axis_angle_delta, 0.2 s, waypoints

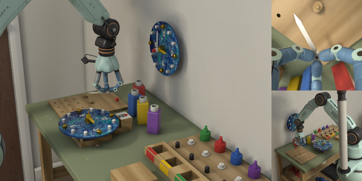R 502 116 75, 0 0 -100, 97 24 0, 10, tips 0 -13 132, 11 7 132, -11 7 133. Base. Camera -145 -1325 779, 43 81 -41, 88 -47 1

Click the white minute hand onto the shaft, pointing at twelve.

position: -1.2 -1.3 2.0; rotation: 0.00 0.00 -1.00 18.0; gripper: 0.0; thumb: 0.0 0.6 -0.4; index: -0.8 -0.5 -0.5; middle: 0.9 -0.5 -0.7
base: 0.0 0.0 0.0
